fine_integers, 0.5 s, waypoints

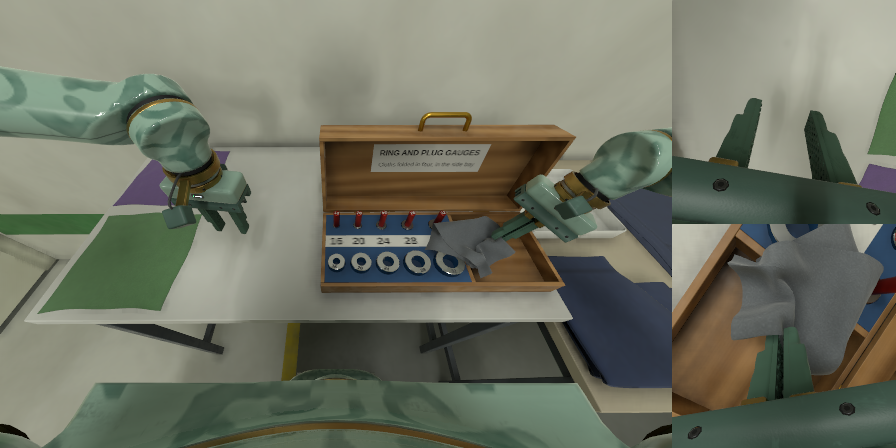R 400 -342 87, -1 40 -92, 64 71 30, 3. L 397 201 128, 0 1 -100, 12 99 1, 38. Base. Head 0 54. Camera 148 0 479, 58 0 -81, 0 -100 0
39971,-34169,8745,-9932,-27660,-5683,250,39658,20115,12833,-1919,-31311,-86,3848,0,0,0,9,9490

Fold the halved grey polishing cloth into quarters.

40326,-36227,6953,-9795,-27144,-6816,494,39658,20142,12826,-1919,-31310,-87,3848,2,-15,0,23,9489
